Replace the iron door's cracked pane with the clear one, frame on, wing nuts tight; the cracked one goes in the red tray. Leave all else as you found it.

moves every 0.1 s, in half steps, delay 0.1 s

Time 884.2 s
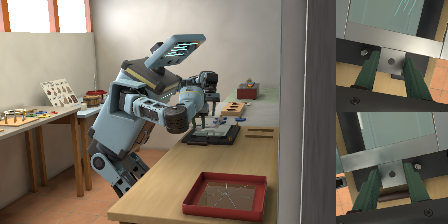C512 R539619716510594532596500471036e506588628 L560618782489594467405499531036e549584873

R544510485500502500500 L544516485
R525514491 L525518491
R509518496 L507520496
R502522500 L502522498
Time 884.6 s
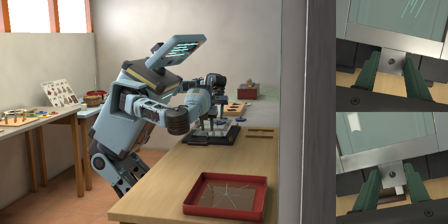C512 R546623714510595531596500470036e506590629 L568622780488594467405499531036e551586870

R502524500 L500524498
R500526498 L498528498
R500526498 L498528498
L500516498
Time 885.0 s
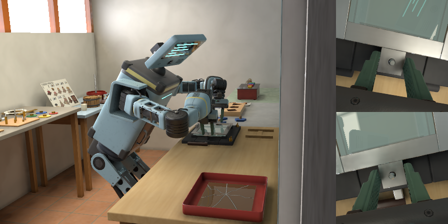C512 R546628714510594531596500471036e505593629 L568627780489594467405499531036e550588871

R502504500
hold
hold
R502504500500500500510 L500508498498502500510
hold
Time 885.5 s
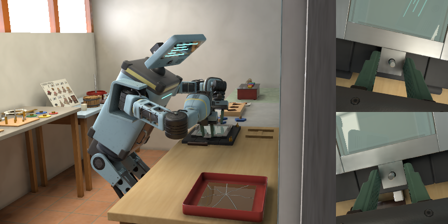C512 R546629714510594532596499470041e505593629 L568628779489593466405500531037e550588871

L500508500500500500500
R500502498
R500486498 L500486500
R500460498 L502460500e506482499
